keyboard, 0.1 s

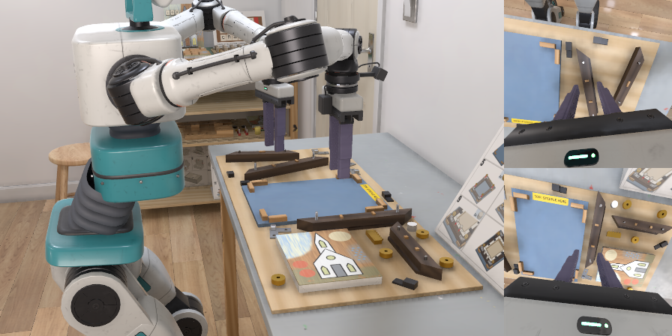R 174 431 1205, -1 100 0, 18 0 -98, 45. L 47 476 1534, -1 100 0, -44 -1 90, 45. Base. Camera 1350, -1 33 94, 100 3 0

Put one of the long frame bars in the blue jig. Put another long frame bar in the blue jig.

R> d3 f18 s4 L> d1 f8
